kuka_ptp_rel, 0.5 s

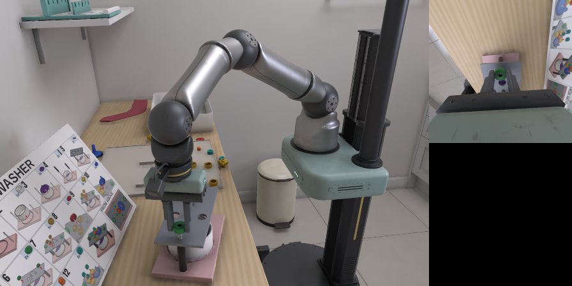R joints -21 55 47 65 -38 75 -11, 512 451 939, 0 0 -100, 97 -26 0, 26. Torso joints 484. Base. Camera 489 995 1372, -9 -90 -42, -99 11 -3

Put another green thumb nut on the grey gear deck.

PTP_REL {A1 0.06, A2 0.28, A3 -0.23, A4 0.35, A5 -0.12, A6 -0.60, A7 0.05}
GRIP(0.0)
